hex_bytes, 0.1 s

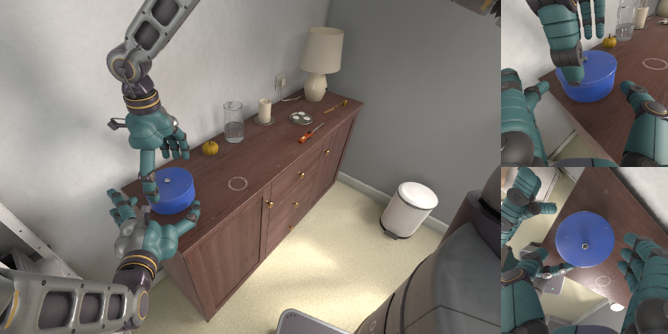R -278 534 574, 0 100 1, 8 -1 100, 173, tips 0 -102 232, 37 99 235, 0 99 235, -37 99 235. L -282 609 497, -9 26 96, 99 16 5, 170, tips 0 101 232, 37 -152 217, 0 -97 235, -37 -151 217. Camera 661, 0 67 75, 100 0 0

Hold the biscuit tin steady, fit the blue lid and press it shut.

7B07E073A8008007FF23A8008008008008008008008008008008008008467F170C800800800294800800800800800800800800800800800800
